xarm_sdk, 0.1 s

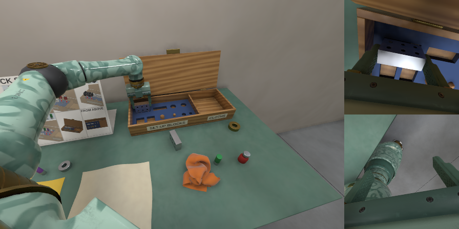R 298 -285 1107, 0 0 -100, 0 -100 0, 110. L 558 412 925, -1 -1 -100, 62 -78 0, 76. Base. Head 26 43. Camera 154 37 1346, 66 32 -68, 43 -90 0
right.set_servo_cartesian([298.0, -284.7, 1107.3, 180.0, 0.1, 0.0])
right.set_gripper_position(850)
left.set_servo_cartesian([558.4, 411.8, 925.2, 179.8, 1.1, 38.6])
left.set_gripper_position(586)
base.move(0.0, 0.0, 0.0)
head.move(25.7, 43.0)

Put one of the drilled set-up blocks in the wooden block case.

right.set_servo_cartesian([297.5, -285.2, 1107.3, 180.0, 0.0, 0.0])
left.set_servo_cartesian([558.1, 411.2, 927.2, 179.8, 1.1, 38.6])
left.set_gripper_position(506)
base.move(0.0, -0.1, 0.0)
head.move(25.6, 42.9)
